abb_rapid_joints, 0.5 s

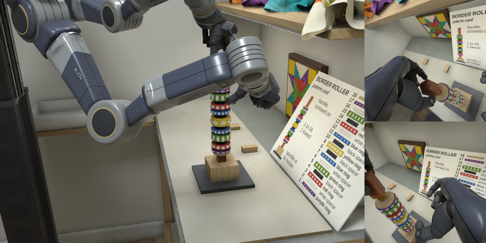R joints 45 49 -23 66 75 -99 -11, 538 -281 270, -24 67 -70, 94 34 0, 38, tips 15 10 114, 15 83 115, 6 43 74, -10 40 66, -22 39 59. L joints -54 90 -3 14 -35 -113 97, 499 -187 354, 0 1 -100, -58 -82 0, 25, tips 15 -19 125, 16 -74 125, 6 -43 74, -10 -40 66, -21 -39 59. Torso joints 647. Base. Camera 290 -1111 544, 10 93 -35, 99 -13 -5
T_ROB_R: MoveAbsJ [44.6,49.5,-22.6,65.5,74.9,-98.6,-10.5], vmax, fine, tool0;
T_ROB_R: g_MoveTo 37.7;
T_ROB_R: Set_thumb [15.3,10.4,114.1];
T_ROB_R: Set_index [15.3,83.0,114.8];
T_ROB_R: Set_middle [6.3,43.2,73.9];
T_ROB_R: Set_ring [-10.0,40.1,66.0];
T_ROB_R: Set_little [-21.5,38.6,59.2];
T_ROB_L: MoveAbsJ [-54.5,90.5,-2.8,13.6,-35.2,-113.1,97.2], vmax, fine, tool0;
T_ROB_L: g_MoveTo 24.5;
T_ROB_L: Set_thumb [14.7,-19.1,124.6];
T_ROB_L: Set_index [15.6,-74.1,125.4];
T_ROB_L: Set_middle [5.8,-43.2,73.8];
T_ROB_L: Set_ring [-10.0,-40.0,65.9];
T_ROB_L: Set_little [-21.2,-39.0,59.3];
Set_torso [647.4];
Set_base [0.0,0.0,0.0];

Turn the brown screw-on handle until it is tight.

T_ROB_R: Set_thumb [14.9,10.8,114.0];
T_ROB_R: Set_index [14.6,82.9,114.9];
T_ROB_R: Set_middle [6.3,43.2,74.1];
T_ROB_R: Set_ring [-10.0,40.0,65.6];
T_ROB_R: Set_little [-21.4,38.4,59.1];
T_ROB_L: MoveAbsJ [-54.5,90.5,-2.8,13.5,-35.2,-113.1,97.3], vmax, fine, tool0;
T_ROB_L: g_MoveTo 10.6;
T_ROB_L: Set_thumb [14.9,-29.1,124.6];
T_ROB_L: Set_index [14.9,-64.6,125.5];
T_ROB_L: Set_middle [5.7,-43.2,74.0];
T_ROB_L: Set_ring [-10.0,-39.9,65.8];
T_ROB_L: Set_little [-21.3,-39.4,58.9];
